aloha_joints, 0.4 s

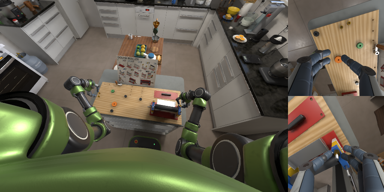R joints 15 -1 111 37 -100 113, 460 -262 1065, -4 -3 -100, -46 -88 5, 24, tips 0 -18 146, 12 27 146, -12 19 148. L joints 43 9 105 36 -93 125, 457 482 1095, -1 -1 -100, 93 -36 0, 26, tips 0 21 145, 12 -22 147, -12 -21 146. Torso joints 838. Base. Head 8 62. Camera 97 9 1825, 46 6 -88, 13 -99 0
[0.749, 0.152, 1.835, 0.620, -1.627, 2.182, 0.21, 0.000, 0.021, 0.145, 0.012, -0.022, 0.147, -0.012, -0.021, 0.146, 0.269, -0.010, 1.946, 0.652, -1.748, 1.975, 0.19, 0.000, -0.018, 0.146, 0.012, 0.027, 0.146, -0.012, 0.019, 0.148, 0.838, 0.000, 0.000, 0.000, 0.133, 1.081]

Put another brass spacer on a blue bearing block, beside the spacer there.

[0.786, 0.324, 1.360, 0.688, -1.536, 1.784, 0.22, 0.000, 0.023, 0.145, 0.012, -0.022, 0.147, -0.012, -0.022, 0.147, 0.374, -0.013, 2.133, 0.581, -1.716, 2.314, 0.27, 0.000, -0.025, 0.146, 0.012, 0.025, 0.147, -0.012, 0.025, 0.147, 0.839, 0.000, 0.000, 0.000, 0.133, 1.081]
